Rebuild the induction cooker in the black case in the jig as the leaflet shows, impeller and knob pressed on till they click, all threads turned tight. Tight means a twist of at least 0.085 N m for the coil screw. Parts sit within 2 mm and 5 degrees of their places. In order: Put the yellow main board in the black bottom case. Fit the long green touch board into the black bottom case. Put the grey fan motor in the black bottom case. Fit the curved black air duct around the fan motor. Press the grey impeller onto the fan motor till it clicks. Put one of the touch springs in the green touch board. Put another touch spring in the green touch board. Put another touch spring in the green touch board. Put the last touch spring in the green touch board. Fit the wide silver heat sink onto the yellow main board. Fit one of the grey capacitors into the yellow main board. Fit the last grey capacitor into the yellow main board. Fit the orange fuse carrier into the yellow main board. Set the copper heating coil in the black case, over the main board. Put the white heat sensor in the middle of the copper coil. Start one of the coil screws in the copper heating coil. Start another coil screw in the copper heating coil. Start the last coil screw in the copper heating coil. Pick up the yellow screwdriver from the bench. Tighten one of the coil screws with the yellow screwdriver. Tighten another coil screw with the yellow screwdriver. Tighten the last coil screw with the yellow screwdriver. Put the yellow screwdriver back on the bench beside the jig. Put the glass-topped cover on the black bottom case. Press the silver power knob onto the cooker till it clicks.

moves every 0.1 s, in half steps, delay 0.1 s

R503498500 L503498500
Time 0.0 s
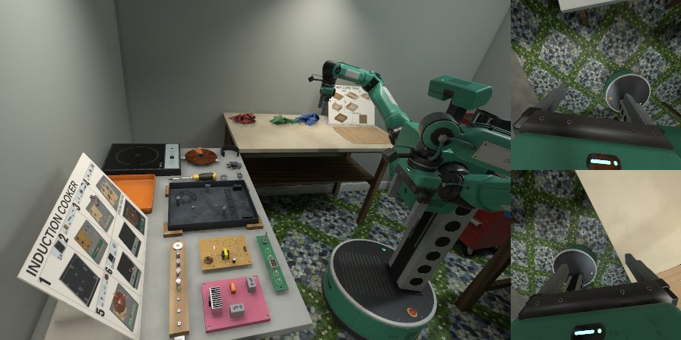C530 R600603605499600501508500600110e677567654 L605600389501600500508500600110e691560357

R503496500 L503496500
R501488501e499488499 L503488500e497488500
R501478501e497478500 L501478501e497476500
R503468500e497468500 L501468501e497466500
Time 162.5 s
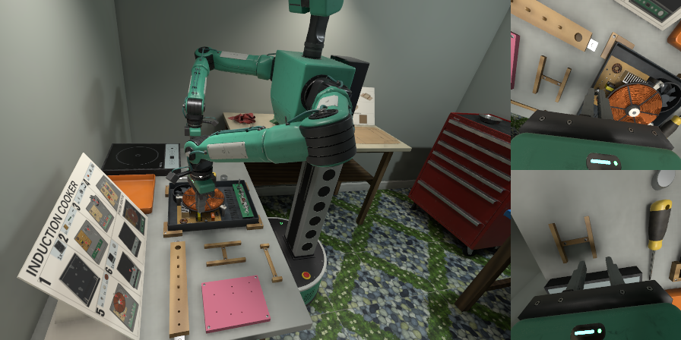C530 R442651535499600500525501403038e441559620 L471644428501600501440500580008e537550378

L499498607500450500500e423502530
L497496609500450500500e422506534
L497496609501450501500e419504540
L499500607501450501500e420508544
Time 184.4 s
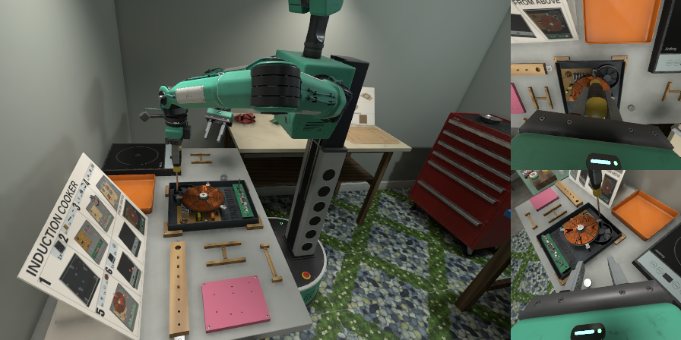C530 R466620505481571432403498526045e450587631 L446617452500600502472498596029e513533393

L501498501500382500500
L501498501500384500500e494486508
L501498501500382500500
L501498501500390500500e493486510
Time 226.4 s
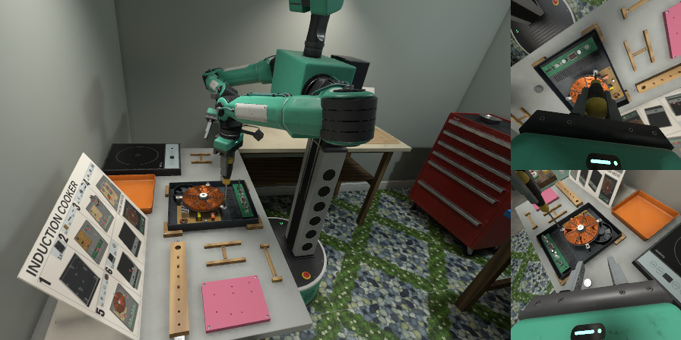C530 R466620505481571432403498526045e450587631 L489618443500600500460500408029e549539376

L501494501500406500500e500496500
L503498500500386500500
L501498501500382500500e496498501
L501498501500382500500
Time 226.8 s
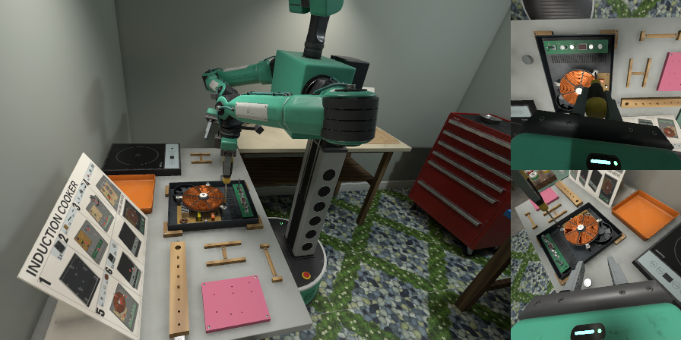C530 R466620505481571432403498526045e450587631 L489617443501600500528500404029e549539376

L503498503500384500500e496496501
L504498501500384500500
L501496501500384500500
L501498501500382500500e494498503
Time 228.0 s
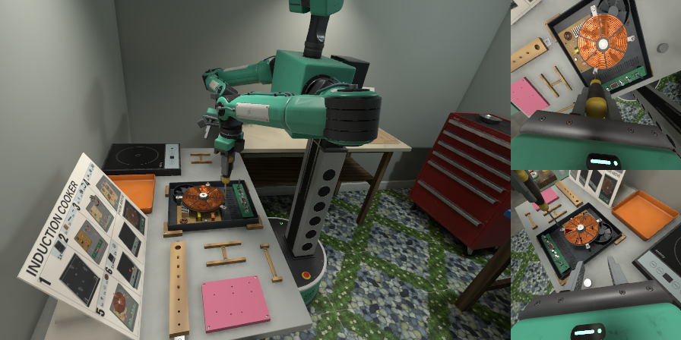C530 R466620505481571432403498526045e450587631 L490617443500600502517498599029e550538376

L500498503501380499500
L500498503500380500500e496496501
L501498501500382500500
L501496501500384500500
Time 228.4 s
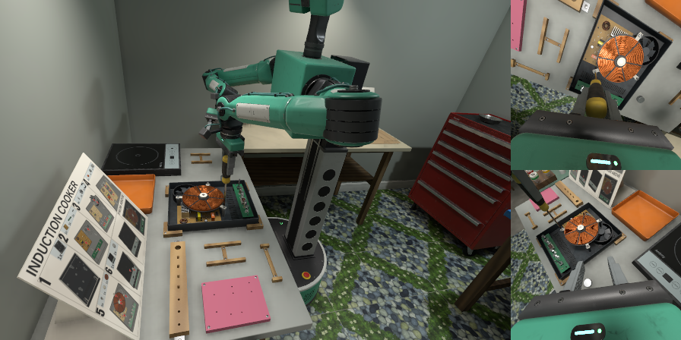C530 R466620505481571432403498526045e450587631 L489617443500600502433499574029e550538376

L501498501500390500500e490498504
L501504501500434500500
L500510503500484500500e492516500
L503508503500540500500e496524499
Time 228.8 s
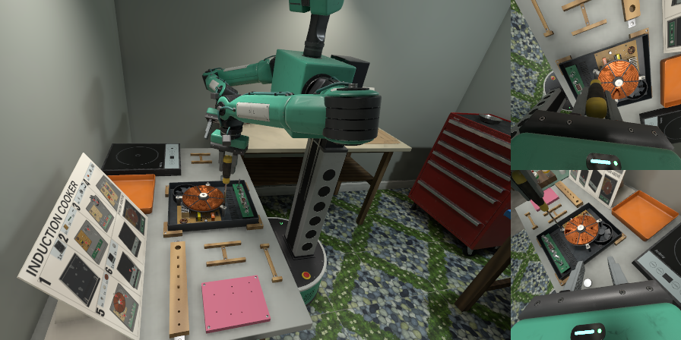C530 R466620505481571432403498526045e450587631 L489618443499600501402499521029e549539376

L503504503501582501500e501514499
L501504501501602501500
L501502501500606500500
L501502501501606501500e497500503
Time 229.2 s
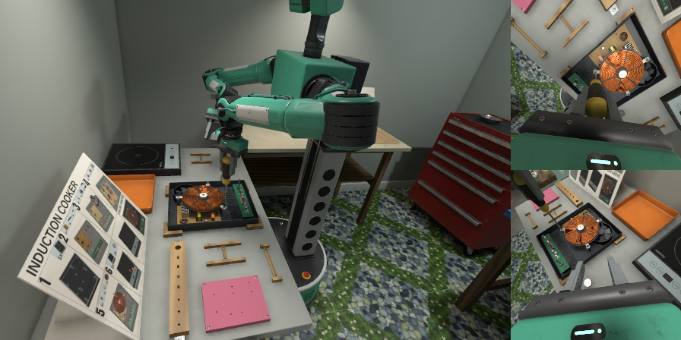C530 R466620505481571432403498526045e450587631 L489618443500600501431499573029e550542376

L501502501501598501500
L501502501501562501500
hold
hold
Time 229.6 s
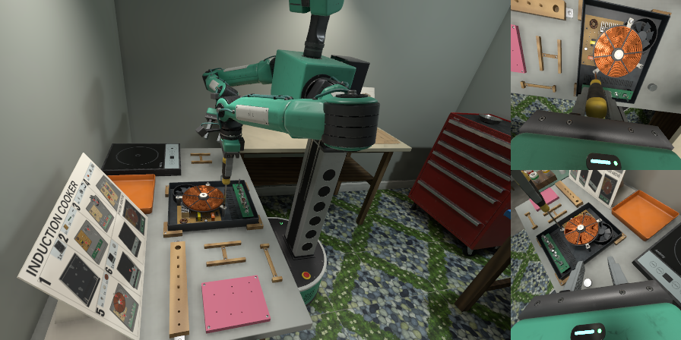C530 R466620505481571432403498526045e450587631 L489619443501600501481499598029e550541376

hold
L503502503501550501500
L501502501501600501500e494502503
L501502501501618501500
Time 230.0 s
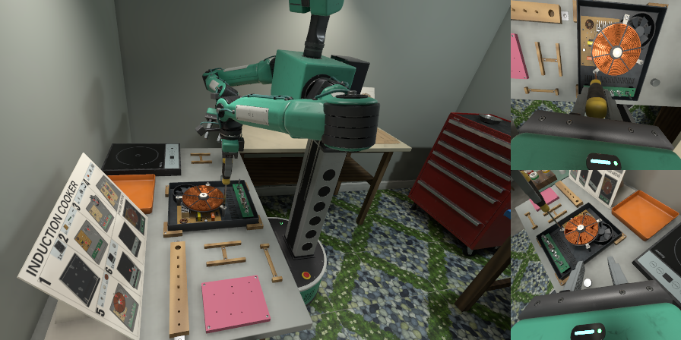C530 R466620505481571432403498526045e450587631 L490619443501600501507499600029e550541376

L501502501501610501500e499498501
L503502503501570501500
L501502504
L501502504501508501500
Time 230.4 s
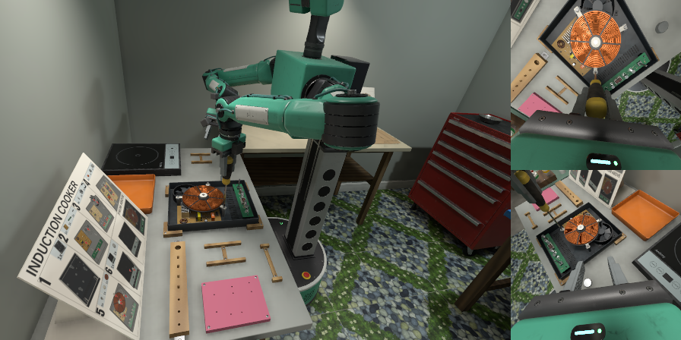C530 R466620505481571432403498526045e450587631 L490619443501600501563498577029e549541376

hold
hold
L500502503501552501500
L500502503501602501500e497502500
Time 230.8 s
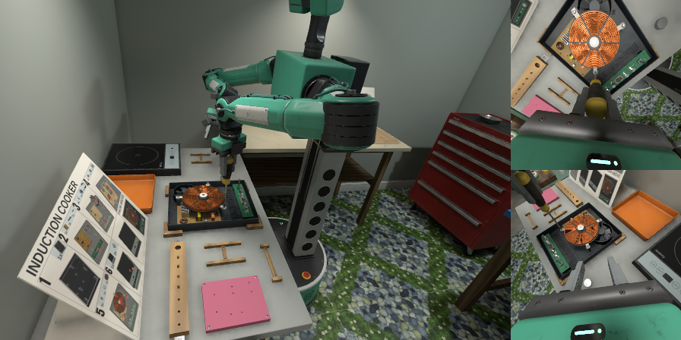C530 R466620505481571432403498526045e450587631 L490619443501600501568499574029e549541376

L500502503501620501500
L500502503501616501500
L503502503501576501500e499498501
L503502503501532501500
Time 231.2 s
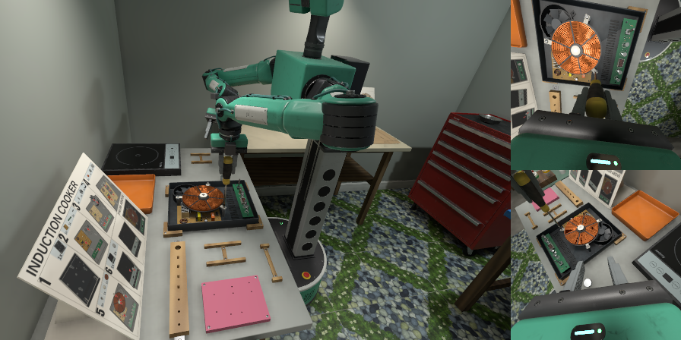C530 R466620505481571432403498526045e450587631 L489619443501600500600499506029e549541376

hold
hold
L501502504501500499500
L503500503501488499500
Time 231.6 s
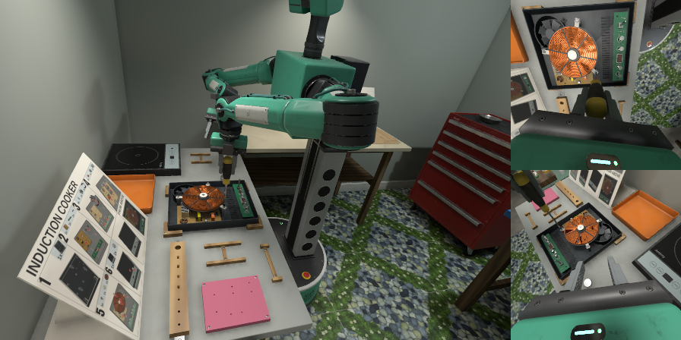C530 R466620505481571432403498526045e450587631 L489619443501600500600499502029e549541376

L503500503501482499500
L504496504500482500500
L504480504500488500500
L501464504501492499500
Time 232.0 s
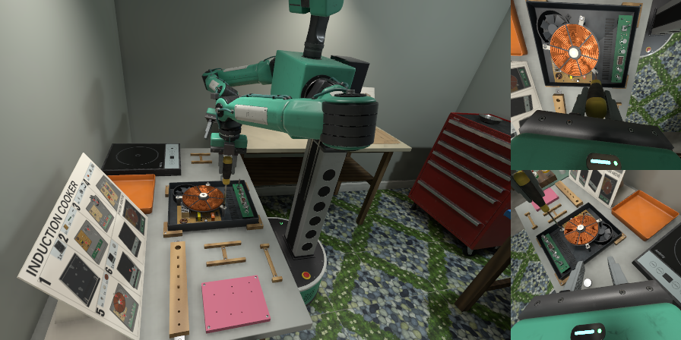C530 R466620505481571432403498526045e450587631 L489618443501600500599499513029e550541376

L496460513501476499500
L490464521500452500500
L486478528499436501500e464476512
L484492532499428501500e457478514
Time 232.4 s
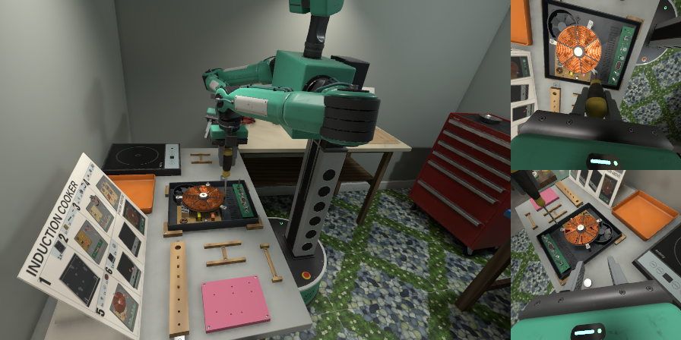C530 R466620505481571432403498526045e450587631 L488611446501600501593498538029e546537377

L484496532500424500500e456478518
L484498532500424500500
L483498531500424500500
L485498531500424500500
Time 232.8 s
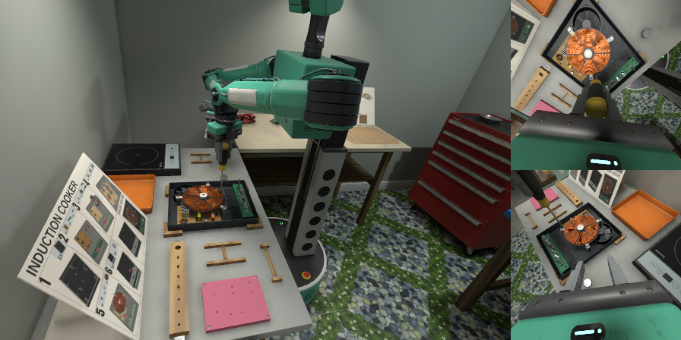C530 R466620505481571432403498526045e450587631 L484610453501600501557499582029e537533381

L485498531500426500500e460484519
L484498532501424501500e460482522
L484498532500424503500
L484498532500426500500
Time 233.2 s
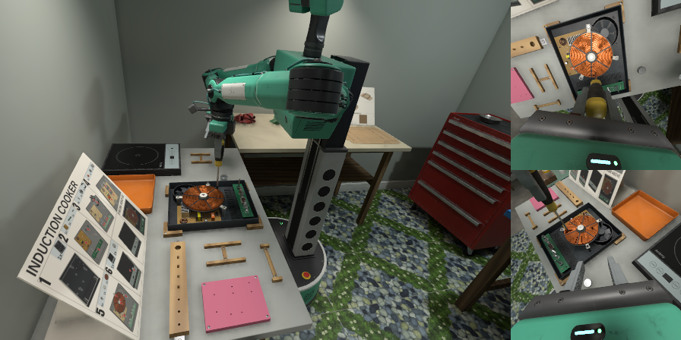C530 R466620505481571432403498526045e450587631 L480610459501600501502499600029e529529385

L484496532500424500500
L485498531500424500500e463484525
L485498531501424501500e466480528
L484496532501424501500
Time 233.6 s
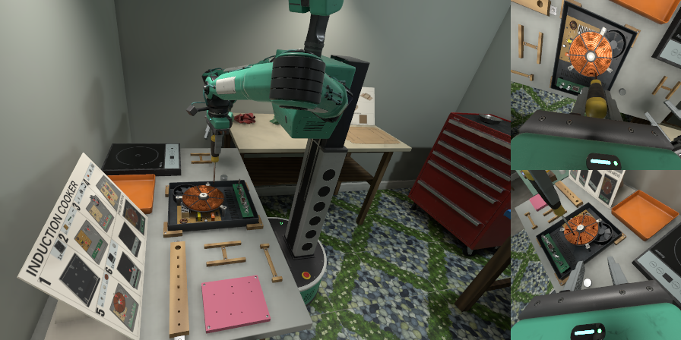C530 R466620505481571432403498526045e450587631 L476610466501600501447500585029e521526391

L485498531500424500500
L484498530500426500500
L483498531501426501500e469486528
L485500531501428501500e470484529
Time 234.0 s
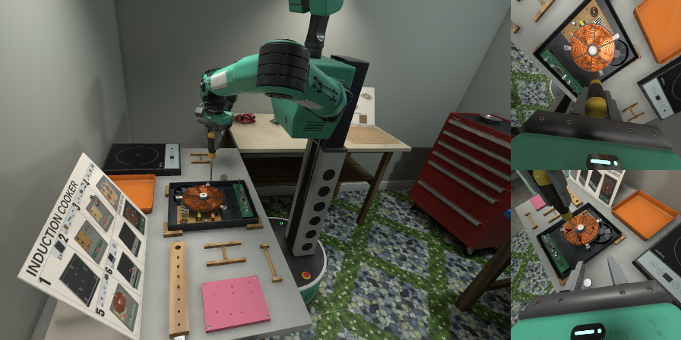C530 R466620505481571432403498526045e450587631 L472610473500600501409500542029e513523397

L490508524500442503500
L493518515501458501500
L497514508500478500500
hold
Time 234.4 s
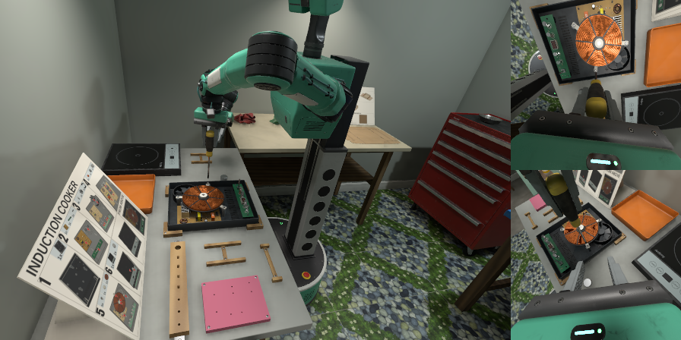C530 R466620506481571432403498526045e450587631 L469613477500600501400500504029e509523400

hold
hold
L503498500500500500500
hold
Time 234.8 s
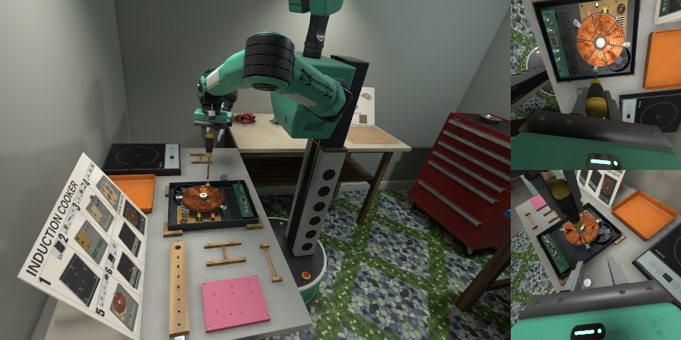C530 R466620505481571432403498526045e450587631 L469613477500600501400499503029e509523400

L503498497
hold
L503498500
hold
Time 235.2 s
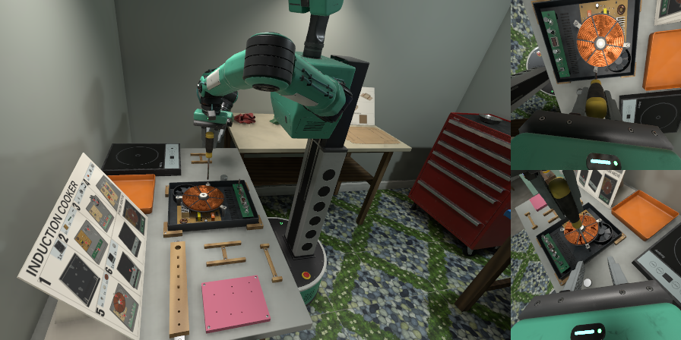C530 R466620505481571432403498526045e450587631 L470613477500600501400500503029e509523400

hold
L501510501
L503520500
L503520500499500499500
L503516500499508499500
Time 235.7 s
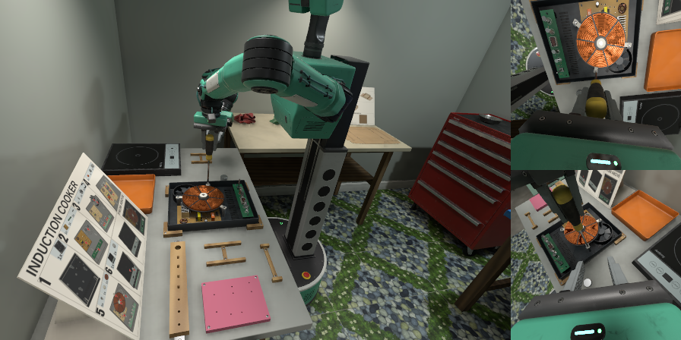C530 R466620505481571432403498526045e450587631 L470617477500600500400500503029e508525401

L503508500500548500500e496510499
L503506500500594500500e499512496
L501506499500614500500
L501506499500618500500e500518492
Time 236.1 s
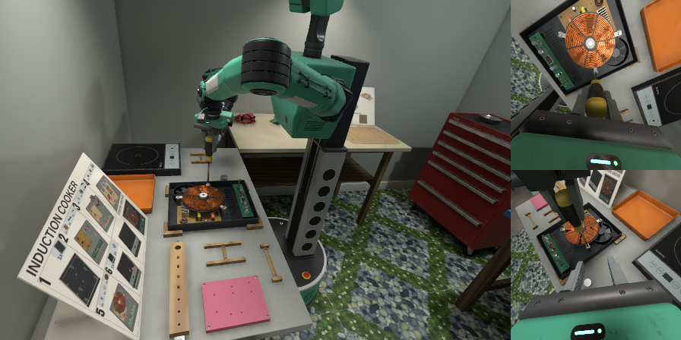C530 R466620506481571432403498526045e450587631 L470617477500600500418500558029e507526400

L501506499500618500500
L503506500500620500500e499518493
L501508499501620501500e502516493
L501508499501618501500e502516493
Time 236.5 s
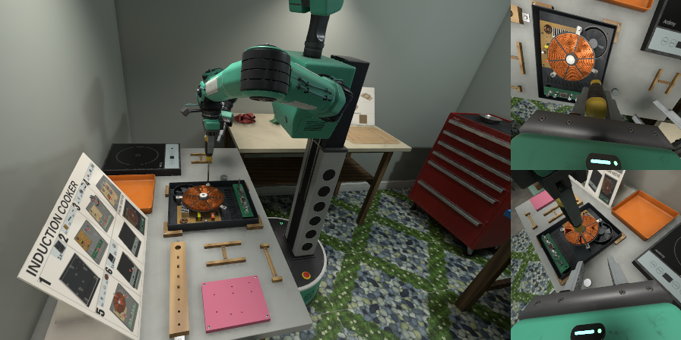C530 R466620505481571432403498526045e450587631 L470617477500600500495500600029e508529399

L501506499500618500500e499514496
L503506500500618500500
L503506500500618500500e499514496
L503506500500618500500
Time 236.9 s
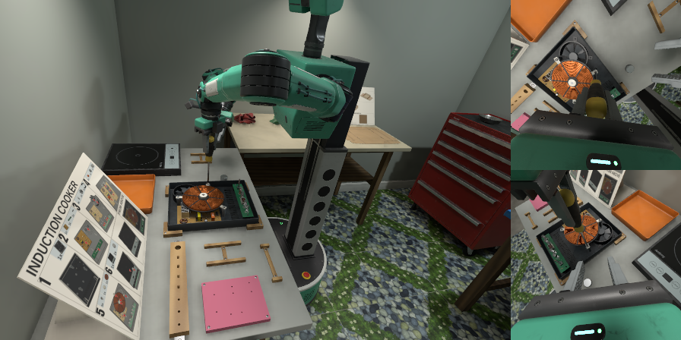C530 R466620505481571432403498526045e450587631 L470617476501600500574499567029e508531398

L500506500500618500500e497512497
L500506500500620500500
L501506501500620500500e497514497
L501506501501620501500e499510499
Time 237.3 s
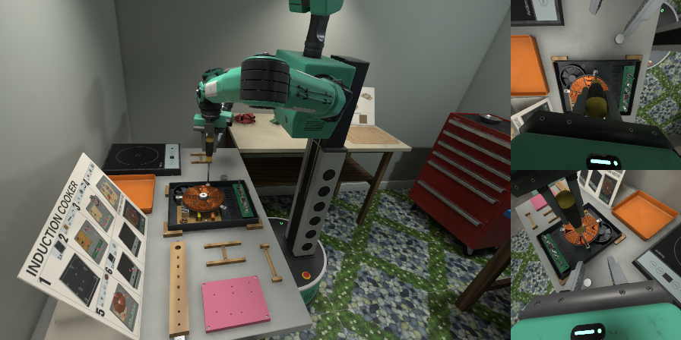C530 R466620505481571432403498526045e450587631 L470617476501600500599499483029e508533397

L501506501501618501500
L501506501501620499500
L501506501501618499500e497510500
L503506500503620500500
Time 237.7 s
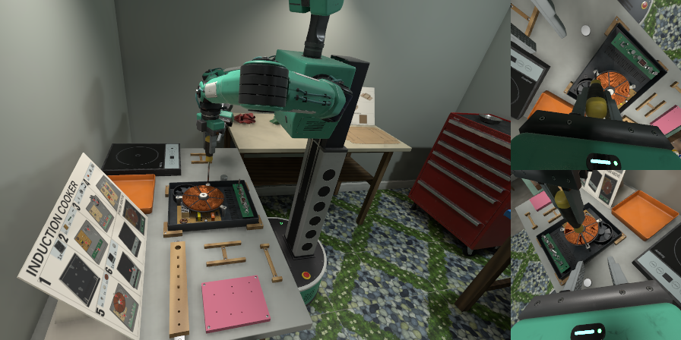C530 R466620505481571432403498526045e450587631 L469618476501600500549499413029e507534397

L503506500501620501500
L501506501500618500500e497512497
L501506501501618499500
L501506501501612499500e499508499
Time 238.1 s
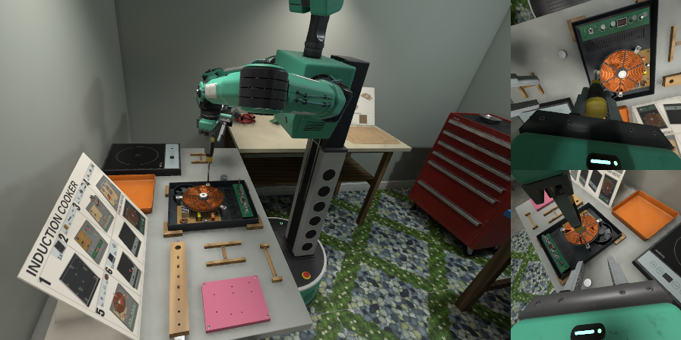C530 R466619505481571432403498526045e450587631 L469618477501600500462500407029e507536397

L503506500501570501500
L504506501501526501500
hold
hold
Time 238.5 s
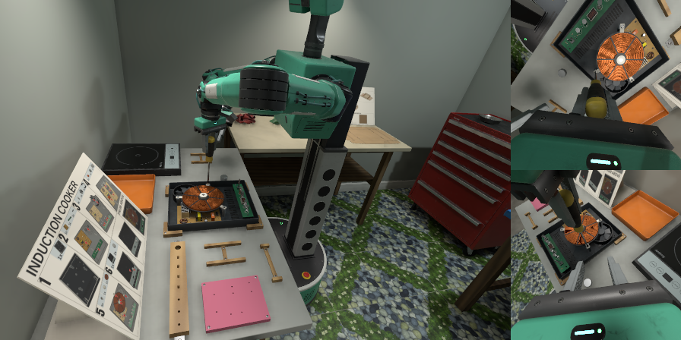C530 R466620505481571432403498526045e450587631 L469618477500600500435500424029e507536396

L501498501
L503494500501492499500
L503492500501450499500
L503494500500404500500e499490504
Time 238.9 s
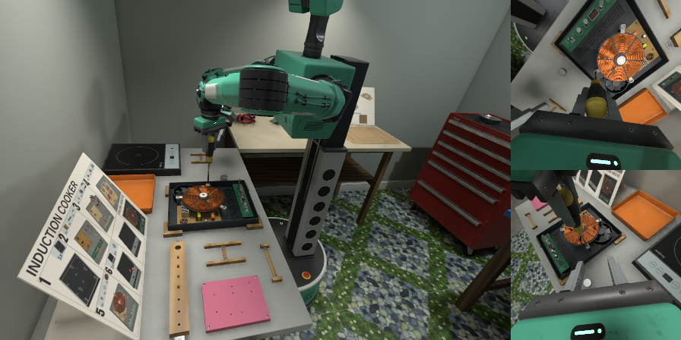C530 R466620505481571432403498526045e450587631 L469617476501600500449501414029e508536396

L503496500500386500500
L501498501500384500500e500494500
L500498500500384500500
L501498499500382500500e499492504
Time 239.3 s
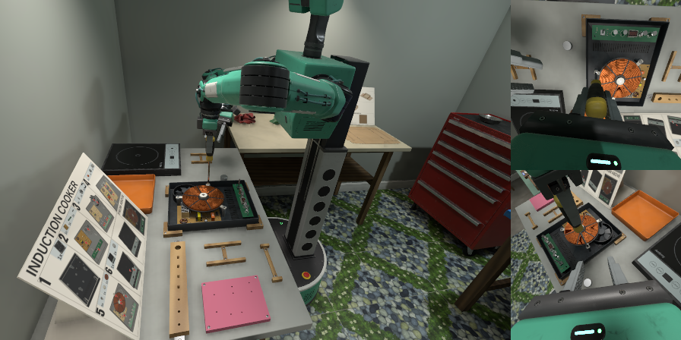C530 R466620505481571432403498526045e450587631 L469617476501600501533500406029e508535397

L503498500500382500500
L503498500499382499500e497490506
L503498500499382499500
L504498501500384500500e500492503
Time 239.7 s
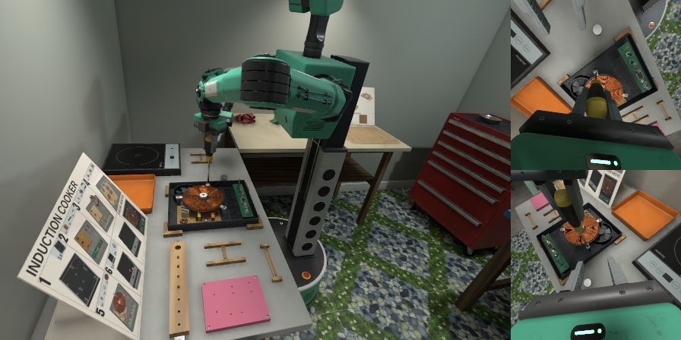C530 R466620505481571432403498526045e450587631 L469617476501600501594499467029e508532397

L504498501500382500500
L503498500500384500500e499492504
L501498501500382500500
L503498503500382500500e497490506
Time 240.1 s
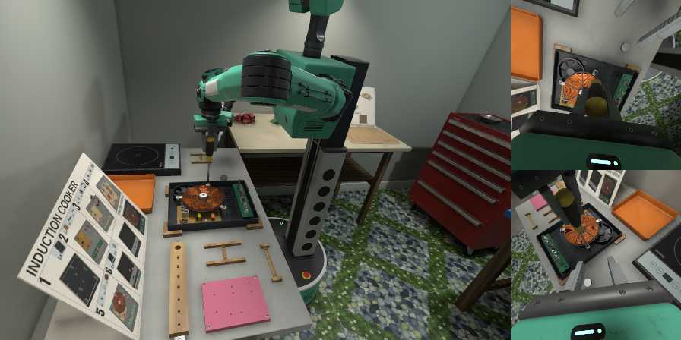C530 R466620505481571432403498526045e450587631 L470617476501600501585499553029e508530398

L503498503500382500500
L501498501500380500500e497486508
L503498500500382500500
L501496501500382500500
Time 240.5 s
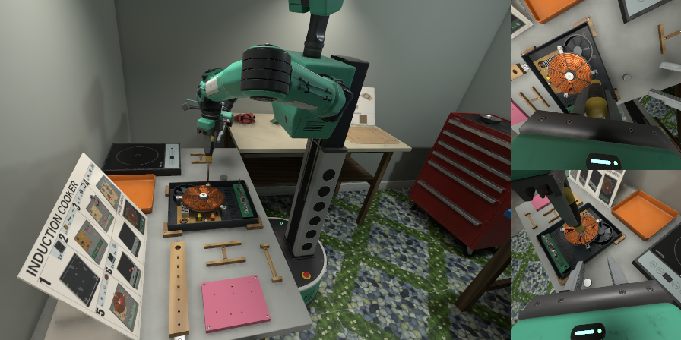C530 R466620505481571432403498526045e450587631 L470617476500600501510499599029e508527399

L501498501501384499500e499492504
L501498501500382500500
L501498501500380500500e497484508
L501498501500392500500
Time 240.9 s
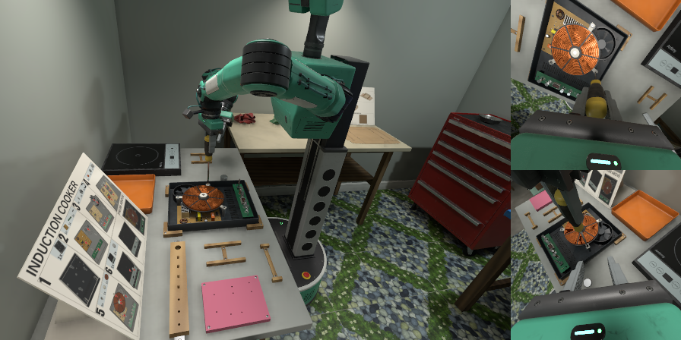C530 R466620505481571432403498526045e450587631 L470617477501600501428500570029e508525400

L501504501500434500500
L503510500500484500500
L503508500501546501500
L503508500501594501500e499514496
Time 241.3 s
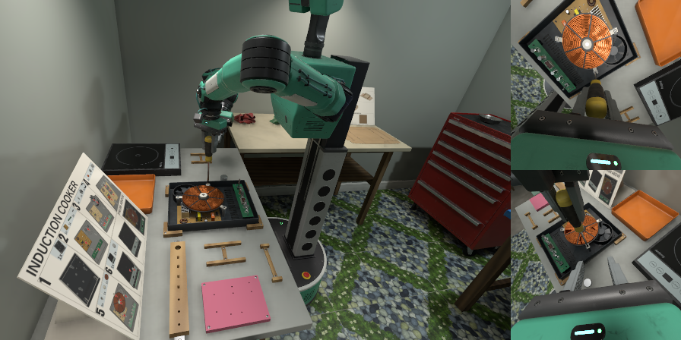C530 R466619506481571432403498526045e450587631 L470617477500600500419500559029e507525400

L503506500500616500500e497514497
L503506500500620500500
L503506500500620500500e500518492
L503506500500618500500
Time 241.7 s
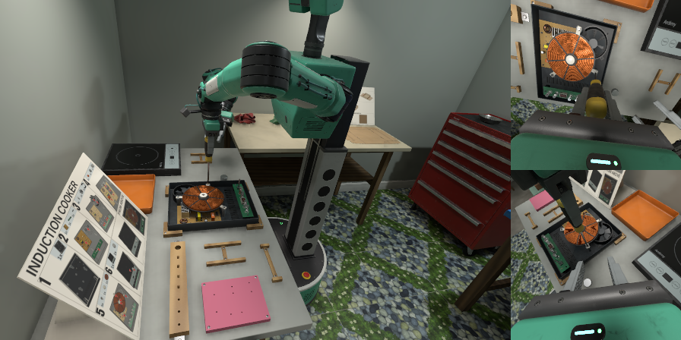C530 R466620505481571432403498526045e450587631 L470618477500600501494500600029e508527399

L503506500500620500500e499514496
L501506499501620501500
L501506499501622501500e499514499
L500506500500620500500
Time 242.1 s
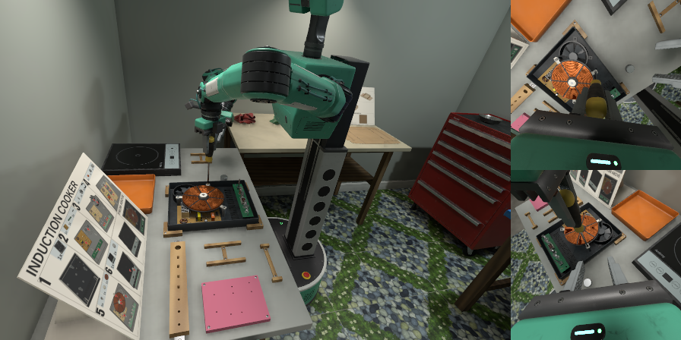C530 R466620505481571432403498526045e450587631 L470618476501600501575499566029e508529398

L501506501500618500500
L501506501501620501500e499516496
L503506500501620501500
L501506501501620501500e497512500
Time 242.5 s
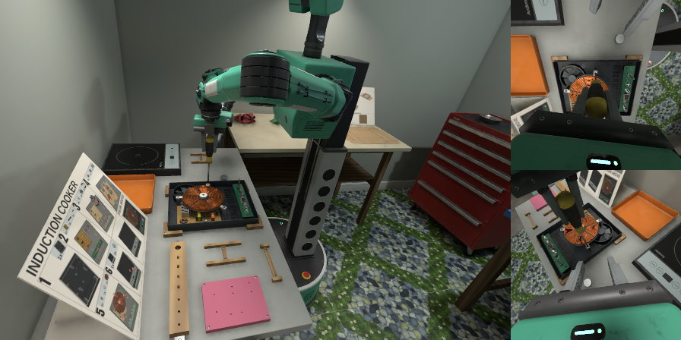C530 R466620505481571432403498526045e450587631 L470618476501600500599499483029e508532398

L501506501500620500500
L501506501500622500500
L501506501501620499500e497512497
L501506501503620500500
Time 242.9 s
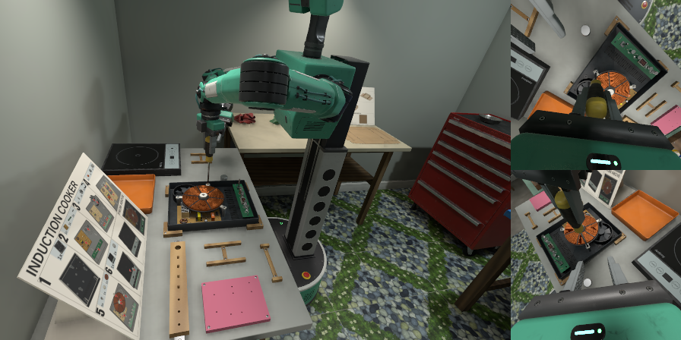C530 R466620505481571432403498526045e450587631 L469618476501600500549499413029e507533397

L501506501501620501500e499512499
L503506503501620501500
L503506503500622500500e499512496
L501506501500612500500
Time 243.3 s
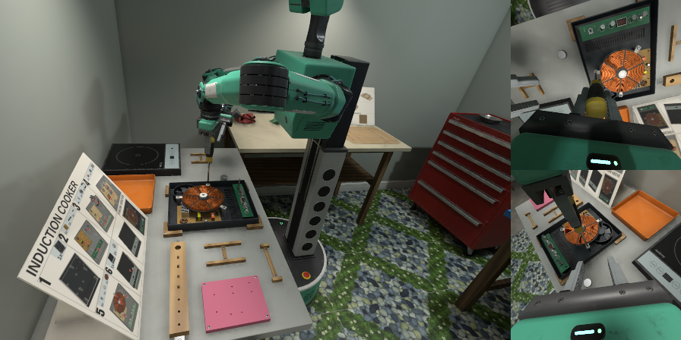C530 R466620505481571432403498526045e450587631 L469618477500600499461500408029e507535397

L503506500501568499500
L503506500503526500500
hold
hold
